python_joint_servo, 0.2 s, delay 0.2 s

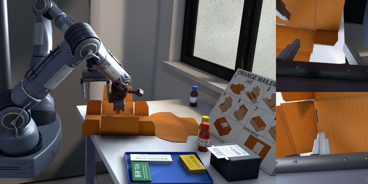R joints -14 45 22 100 -5 30 33, 423 127 839, 0 57 -82, 1 -82 -57, 0. L joints -6 2 13 126 -25 57 -57, 319 177 892, 7 0 -100, -100 -1 -7, 100. Torso joints 399. Base. Camera 389 -1244 1328, 8 96 -28, 100 -7 5
right.servo_j([-0.250, 0.789, 0.390, 1.739, -0.092, 0.525, 0.581])
right.gripper.move(0.000)
left.servo_j([-0.100, 0.030, 0.223, 2.204, -0.432, 1.001, -0.999])
left.gripper.move(0.100)
torso.move(0.399)
base.move(0.000, 0.000, 0.000)

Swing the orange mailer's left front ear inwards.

right.servo_j([-0.231, 0.854, 0.374, 1.756, -0.105, 0.453, 0.550])
left.servo_j([-0.078, 0.148, 0.192, 2.260, -0.526, 0.839, -0.928])
